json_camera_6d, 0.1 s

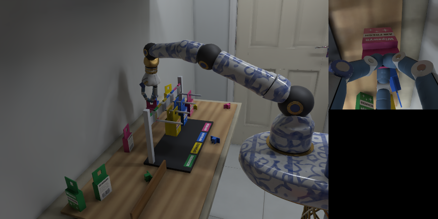R -67 -50 1335, -3 87 50, -58 -42 69, 1, tips 0 -8 146, 6 3 146, -9 6 147. Base. Camera 673, -7 -90 -42
{"arm": {"position": [-0.067, -0.050, 1.335], "rotation": [-0.812, 0.266, -0.520, -0.583, -0.421, 0.695], "gripper": 0.001, "thumb": [0.000, -0.008, 0.146], "index": [0.006, 0.003, 0.146], "middle": [-0.009, 0.006, 0.147]}, "base": [0.000, 0.000, 0.000]}

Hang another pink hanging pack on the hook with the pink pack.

{"arm": {"position": [-0.066, -0.073, 1.321], "rotation": [-0.812, 0.261, -0.522, -0.582, -0.431, 0.690], "gripper": 0.000, "thumb": [0.000, 0.001, 0.142], "index": [-0.004, -0.002, 0.139], "middle": [0.003, -0.002, 0.139]}, "base": [0.000, 0.000, 0.000]}
